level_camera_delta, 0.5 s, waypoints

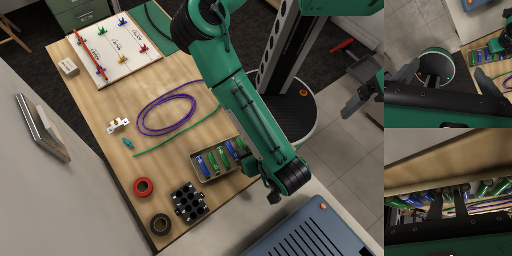R 149 688 278, -26 76 59, -92 -1 -40, 22. L 377 446 262, 0 100 0, -100 0 2, 110. Camera 710, -1 89 46, 100 1 0

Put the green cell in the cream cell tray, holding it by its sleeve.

R500455497 L500500500500500500500
